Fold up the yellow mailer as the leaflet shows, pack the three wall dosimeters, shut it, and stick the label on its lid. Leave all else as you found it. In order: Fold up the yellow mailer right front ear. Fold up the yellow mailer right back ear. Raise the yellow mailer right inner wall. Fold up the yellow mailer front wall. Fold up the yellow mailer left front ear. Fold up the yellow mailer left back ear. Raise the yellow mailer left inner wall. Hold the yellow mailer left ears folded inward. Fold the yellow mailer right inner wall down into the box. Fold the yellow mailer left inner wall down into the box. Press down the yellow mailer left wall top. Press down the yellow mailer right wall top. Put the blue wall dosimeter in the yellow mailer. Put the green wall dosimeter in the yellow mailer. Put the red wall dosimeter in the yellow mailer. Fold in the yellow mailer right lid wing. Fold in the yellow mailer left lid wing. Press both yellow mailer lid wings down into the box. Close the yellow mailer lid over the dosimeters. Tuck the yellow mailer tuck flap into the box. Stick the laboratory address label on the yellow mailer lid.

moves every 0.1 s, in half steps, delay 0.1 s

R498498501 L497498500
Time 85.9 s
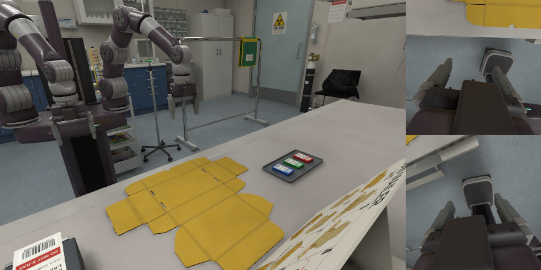C523 R388573418500600500412500453094e340472442 L479565455500600501412500453094e426473483

B501503501
B504512504
L500498503 B508523507
B513535511
R504500502 B516545514
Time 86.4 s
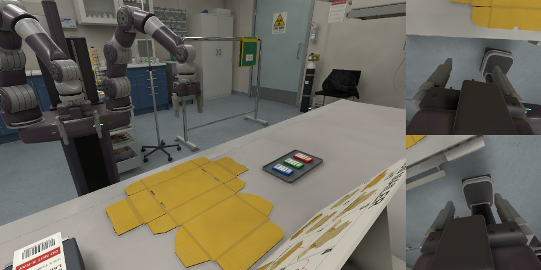C523 R395572420500600500412501452094e345472442 L485564458500600501412500452094e431473485

B518553517
B520559519
B521562520
B521563520
B521561519
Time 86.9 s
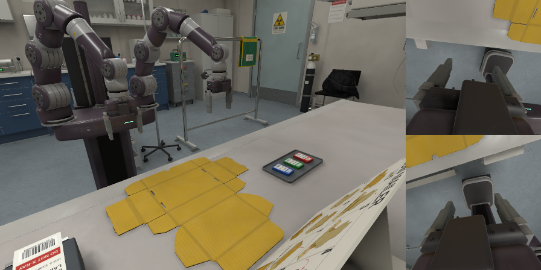C523 R435573430500600500416500445094e385472449 L523565475499600501416500445094e468473498

B520556518
B517550516
B514542513
B511532510
B507520507
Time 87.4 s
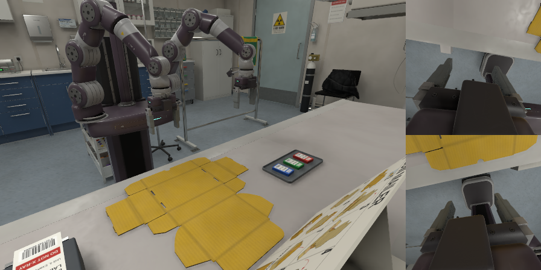C523 R463573439500600500419500441094e410472455 L548565488499600500419500441094e490473508

hold
hold
hold
hold
hold
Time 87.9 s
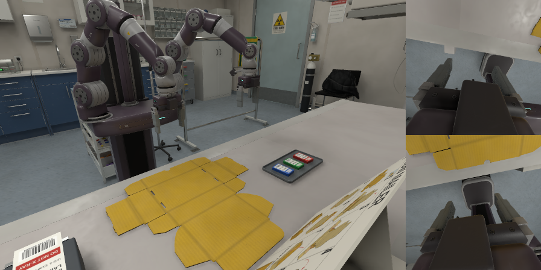C523 R466572440500600500420500441094e415472457 L550564490500600501420500441094e495473511

hold
hold
hold
R497498500
R498492501e502494499 L498492501e502494499
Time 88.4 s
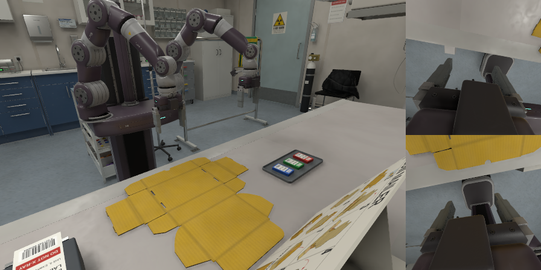C523 R466573440500600500420500441094e415472457 L551565490499600501420500440094e495473511

R498478501e500480500 L498478501e502480499
R497464500e500464500 L497462500e500466500
R497452500e498456501 L497450500e498458501
R497446500e496454501 L497444500e498454501
R498446501e496454501 L498446501e498454501
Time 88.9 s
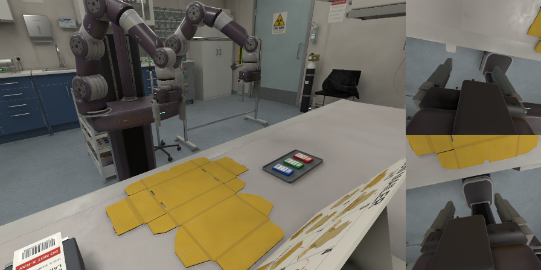C523 R466564440500600500420500441094e415465457 L551556490499600501420500440094e495467511

R497454500e500456500 L498454501e500456500
R497458500e502458499 L497458500e502458499
R496456501e500458500 L497454500e500458500
R497456502e500458500 L496454501e500458500
R498456501e500458500 L496456501e500458500
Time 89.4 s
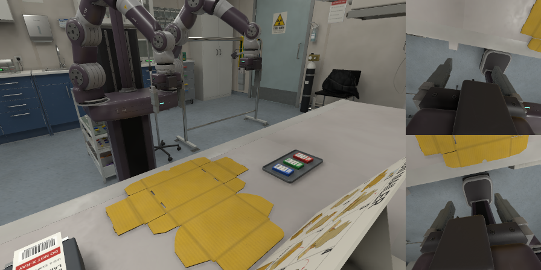C523 R466551441500600500420500441094e415451457 L551543490499600501420500440094e495453511

R497458500e502458499 L497458500e502458499
R497458500e502458499 L497458500e502458499
R497462500e502458499 L497460500e502458499
R497470500e506462498 L497468502e504462499
R496482501e506478498 L497482502e504478499
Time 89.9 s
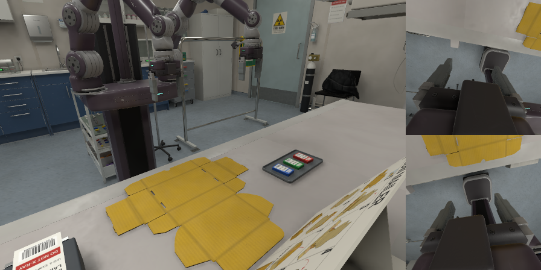C523 R467541440500600500420500441094e415441457 L551533490499600501420500440094e495442511

hold
hold
hold
hold
R481518476500500500460 L473520463500500500476
R464538454500502500460 L451546424
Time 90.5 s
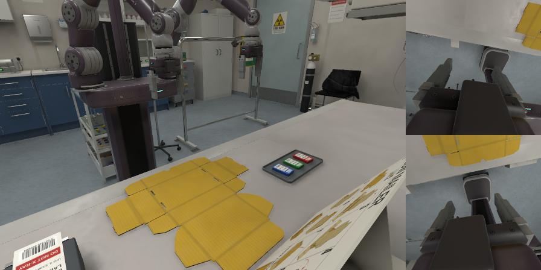C523 R466540440500600500420500441094e416440457 L551533490499600501420500440094e495441511

R457548442500502500465 L442558406
R457548442 L442558406
R458548444 L441558409
R458548446498502501500 L441556409
R458546446 L441556409
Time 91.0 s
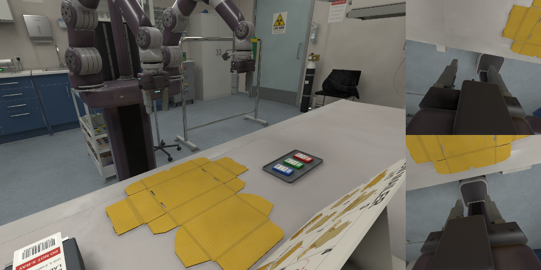C523 R457553427500600501419500441050e417443448 L538547469499600502420500440070e495446498

R458546444 L441558409
R458548444 L441560409
R458548444498502501500 L443558408
R458546444 L441558409
R460548445 L441558409498500501500
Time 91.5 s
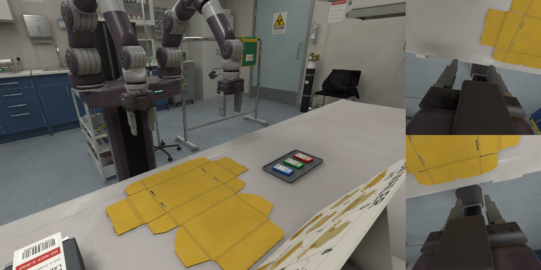C523 R446567410499600501418499443050e418452433 L521565443500600502420501440070e492458477

R460548445 L441558409
R458548444498502501500 L443558408
R458548444 L443558408
R460548445 L444558409
R460548445 L442560410
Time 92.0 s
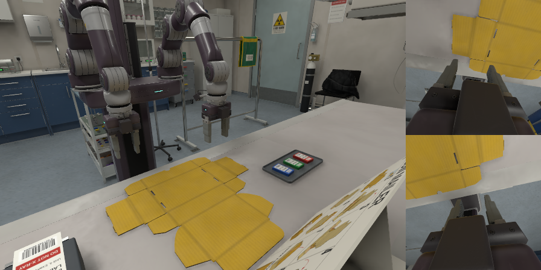C523 R436579397498600501417499444050e417460422 L508579421499600502420501440070e487471463

R461548447498502501500 L445560414
R465548449 L455566433
R470548455 L471570457
R481548472 L487572480
R491548489 L496566495
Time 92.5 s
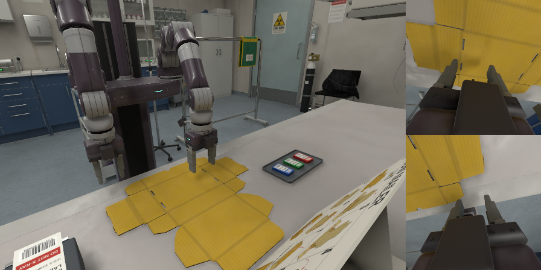C523 R426592383498600501417499444050e413472410 L496596402499600502420501441070e481493451

R500546500 L500550503
R504540505 L499532506
R504522505 L497520505
L495524509
L495526509
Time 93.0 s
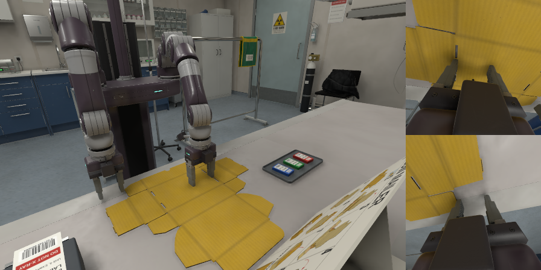C523 R426603382498600501417498444050e414482406 L495606401500600501420500440070e481502449

hold
R500500500
hold
R502500499
R503506495499502498500
R507514492496502498500
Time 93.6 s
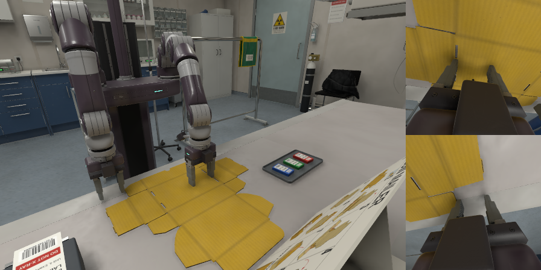C523 R426603382498600500417498445050e414482405 L495606401500600500420501440070e481502449

R503512495
R504504499
R504500502
R507500505
R508500507
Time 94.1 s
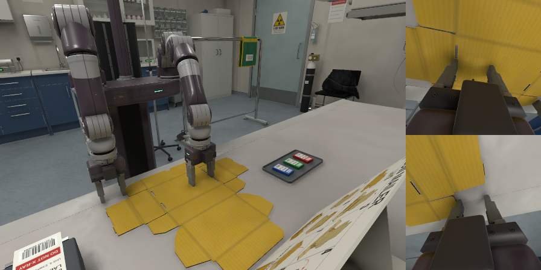C523 R427606381499600499416498445050e415485405 L495606401500600500420501440070e481502449

R509500505
hold
R505500503502500499500
hold
hold
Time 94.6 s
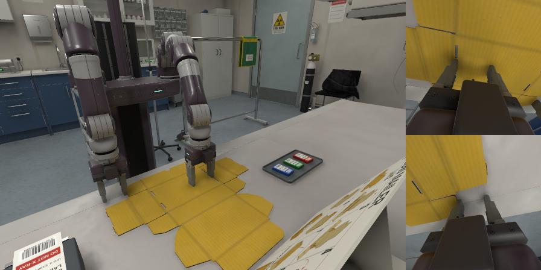C523 R428606382498600499417498445049e416485405 L495606401500600501420501440070e481502449

R504500502504500502500
R502500503508502504500
R504498502517502512500
R504494502524500517500
R507492499519494511500
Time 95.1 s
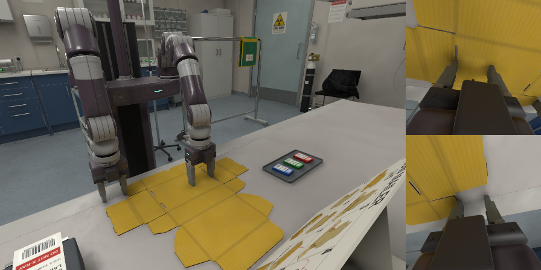C523 R427606382492599507417497444050e417486405 L495606401500600500419501441070e481502449

R510488497508488501500
R513476500
R519462505
R530454515
R541452524
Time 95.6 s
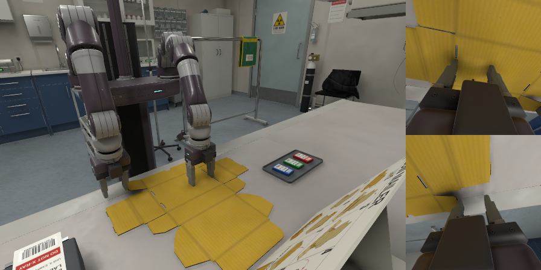C523 R430598383488598513421498439049e419483406 L495606401500600501419501441070e481502449

R554464534
R562482540500500500500
R560506544
R553524542
R540544535
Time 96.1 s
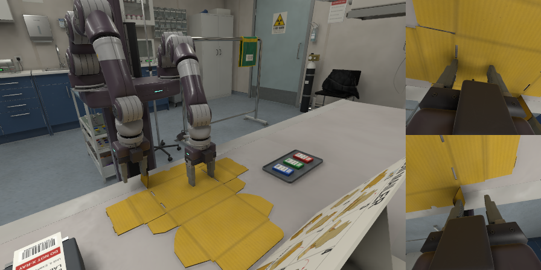C523 R443594392488598512421498439050e426479412 L495606401500600501419501441070e481502449

R528552526
R514542515
R505522506
R498494497
R494474492
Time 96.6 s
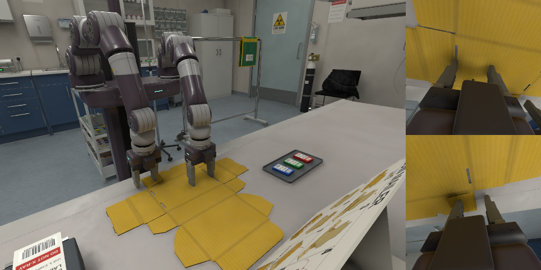C523 R448603396488599513421498439051e432487414 L495606401500600501419501441070e481502449

R482460484
R473458475
R464466470
R459478464 L491526512
R457490445 L483526524
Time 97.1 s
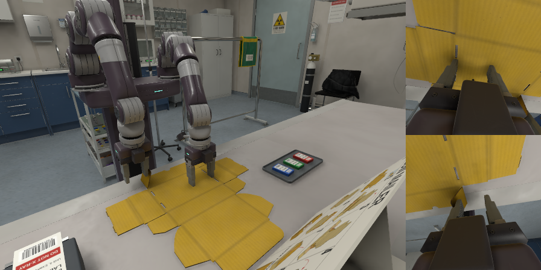C523 R441594390489599513421499439050e425480412 L495606401500600500419501441070e481502449

R462498426500500500500 L472526539502500503500
R480506416496500498500 L464526551
R505510415491498495500 L462526555504498505500
R527514415489496493500 L463524557
R539518414488496491500 L468524553505498503500
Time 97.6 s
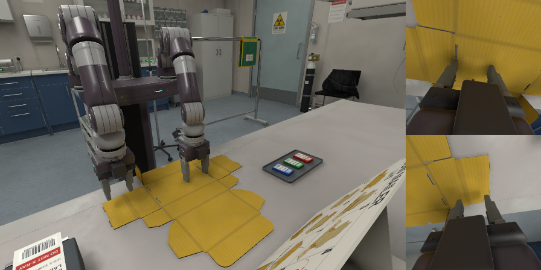C523 R437595371491599510421499438050e419485404 L489606408500600500420500441070e478496450

R542520414488496491500
R541520419487496493500 L493528521
R535530444489498493500
R526540472 L497526515502500503500
R515530490495500497500
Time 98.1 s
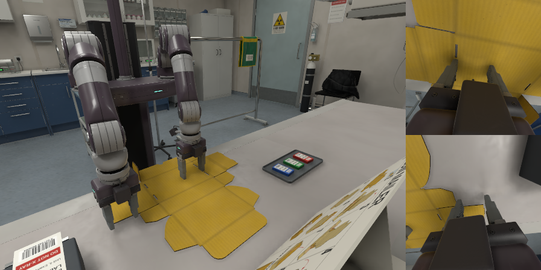C523 R447603351497600502423499436050e421505399 L487606411499600502420500440070e477493451

hold
hold
hold
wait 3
R504498502
hold
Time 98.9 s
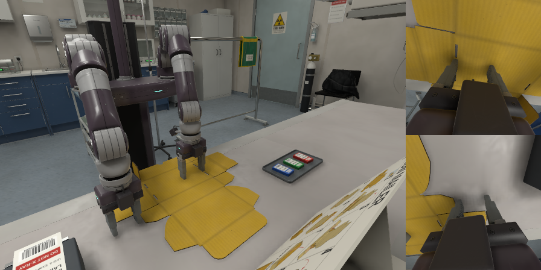C523 R447604351498600500423499436050e421506399 L487606411499600502420500440070e477494451

hold
hold
R500502503
R500508503501498502500
R501512504
hold
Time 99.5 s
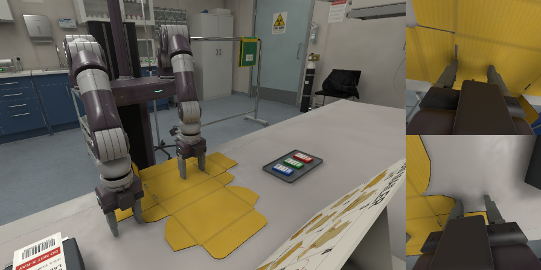C523 R448605351498600500423498436050e421508399 L487606411499600502420500440070e477494451

R502504503
R507502505
R509502508
R512502509
R509502508
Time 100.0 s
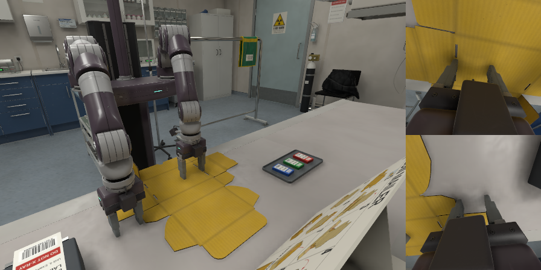C523 R449606352498600500423498436050e422508400 L487606411499600502420500440070e477494451

hold
hold
R504500505498500497500 L497528515
R505500506492500493500 L497530515
R507496505483498488500
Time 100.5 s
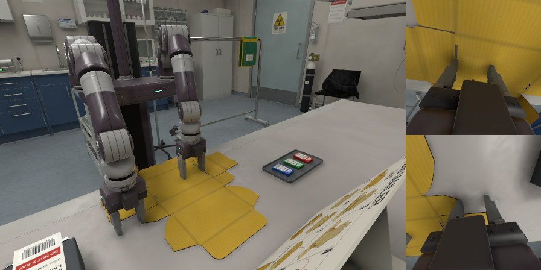C523 R449606352499600499423499436050e422505400 L487606411499600502420500440070e477494451

R505494506478500482500
R505492509485506487500
R503488510495512494500
R507476512
R514462517
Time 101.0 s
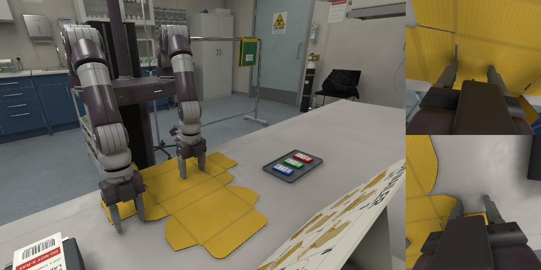C523 R449604353508599485419498441050e421496402 L487606411499600502420500440070e477494451

R526454523503500500500
R537454532
R551464542
R558484548
R559506546
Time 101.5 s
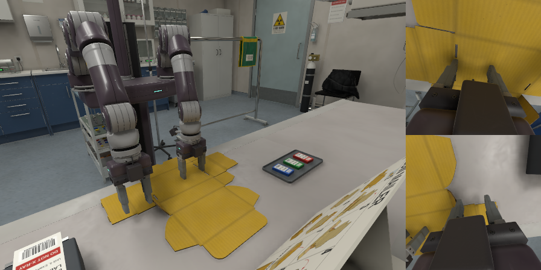C523 R456593359508599486419498441050e424488406 L487606411499600502420500440070e477494451

R555524541
R544544534
R531552527
R517540515
R505520503
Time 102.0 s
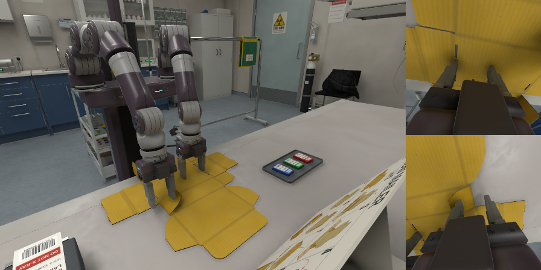C523 R469602369508599486419498441050e433496411 L487606411499600502420500440070e477494451

R493484495
R482458486
R463450473
R445460462
R418482467505498503500
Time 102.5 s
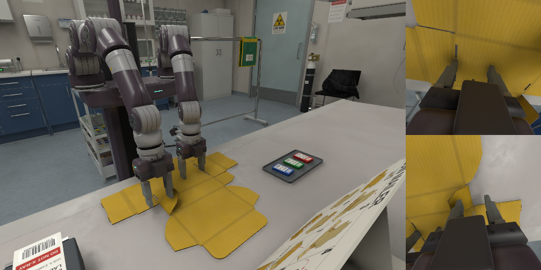C523 R464596365508599486419499441050e428489409 L487606411499600502420500440070e477494451

R394502479509496508500
R383512487510496510500
R380514490510494510500
R381514491510494510500
R387518492510496510500
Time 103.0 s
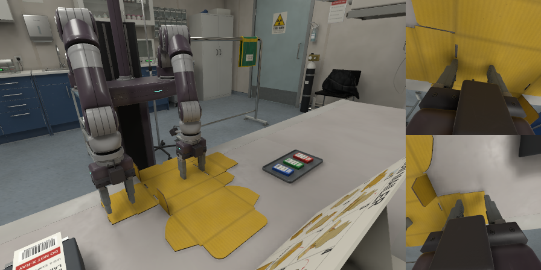C523 R439596360504600494421499438050e416486403 L487606411499600502420500440070e477494451

R415534498509496508500
R447544501506498508500
R477532503
hold
hold
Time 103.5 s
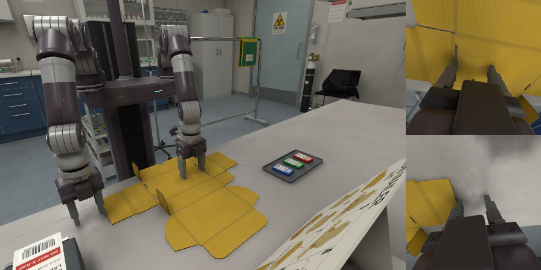C523 R419604359498600501423499436050e407492397 L487606411499600502420500440070e477494451

hold
R502504499500498500500
R504508499
R509506505
R514502512
